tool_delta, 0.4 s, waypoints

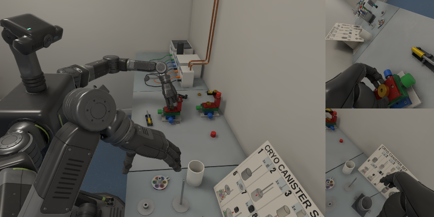R -25 388 319, 0 100 0, 96 0 27, 96, tips 15 -12 123, 21 106 124, 4 106 125, -13 107 122, -28 104 102. L 53 660 984, 23 97 5, -18 -1 98, 29, tips 17 -26 123, 24 -70 125, 5 -69 125, -10 -40 61, -21 -40 55. Base. Camera 746, 1 57 82, 100 -2 0

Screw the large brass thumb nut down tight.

R500500500500500500500 L502498501484499432479t501477493i498513497m500512496r500500502l500501501 B500500500
